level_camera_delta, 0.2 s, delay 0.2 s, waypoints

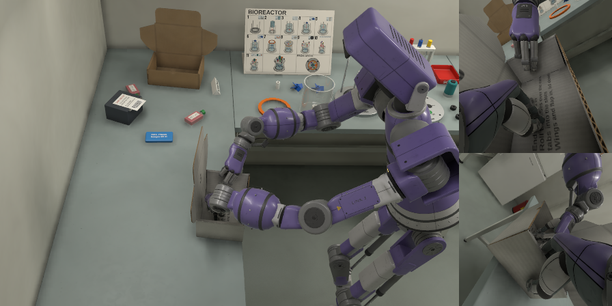R 35 1292 1281, -50 87 -4, -9 -11 -99, 23, tips 16 31 123, 23 70 125, 6 68 125, -10 41 62. L 20 1321 1129, 2 100 -5, 27 -6 -96, 0, tips 15 -43 123, 24 -47 124, 5 -46 123, -10 -43 56. Base. Camera 2137, 3 67 74, 100 -4 0

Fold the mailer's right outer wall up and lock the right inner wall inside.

R498498504475487504480t500508499i500492499m500495499r500500499 L501510497499500500501t503483492i497505497m500504498r500500500 B500500500
